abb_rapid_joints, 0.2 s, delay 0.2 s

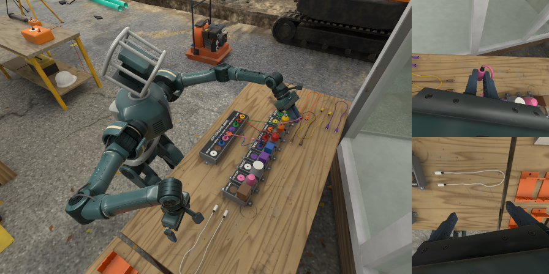R joints 132 75 -111 96 -78 108 -159, 399 -442 235, 0 0 -100, 0 -100 0, 110. L joints 100 23 -82 51 87 -57 2, 741 142 275, 66 -32 -68, -45 -89 -2, 14. Torso joints 372. Base. Camera 607 -685 988, -24 63 -74, 95 31 -4
T_ROB_R: MoveAbsJ [131.9,75.4,-111.4,96.1,-77.7,108.1,-159.3], vmax, fine, tool0;
T_ROB_R: g_MoveTo 110.0;
T_ROB_L: MoveAbsJ [99.6,22.8,-81.9,51.1,87.1,-57.3,2.0], vmax, fine, tool0;
T_ROB_L: g_MoveTo 13.5;
Set_torso [372.2];
Set_base [0.0,0.0,0.0];

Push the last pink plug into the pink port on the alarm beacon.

T_ROB_L: MoveAbsJ [99.8,29.1,-81.5,59.9,86.1,-58.0,5.1], vmax, fine, tool0;
T_ROB_L: g_MoveTo 0.0;
